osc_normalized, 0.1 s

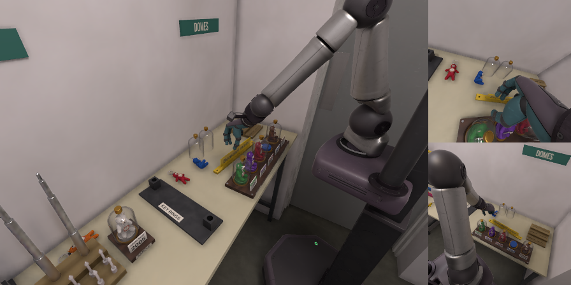R 440 253 1029, 2 11 -99, 97 -23 -1, 30, tips 15 24 124, 24 70 125, 6 69 125, -10 40 66, -21 39 60. Base. Camera -43 797 1499, 62 -57 -54, -68 -73 0

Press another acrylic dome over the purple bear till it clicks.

[0.149, 0.003, -0.008, 0.002, -0.007, 0.023, 0.38, 0.000, 0.000, 0.000, 0.000, 0.000, 0.000, 0.000, 0.000, 0.000, 0.000, 0.000, 0.000, 0.000, 0.000, 0.000, 0.000, 0.000, 0.000]
